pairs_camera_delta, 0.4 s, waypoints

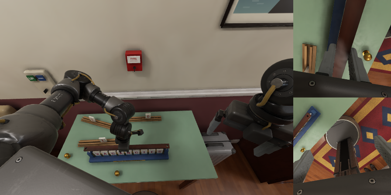R 244 121 326, 0 70 71, 86 36 -36, 110. L -111 282 657, 0 70 71, 2 71 -70, 23. Head 20 45. Camera 813, 0 -70 -71

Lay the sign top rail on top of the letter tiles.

R: position x=+0 y=+0 z=+0 | L: position x=+2 y=+5 z=+6 rotation rx=-0.1 ry=-0.3 rz=+0.3 grip=-22
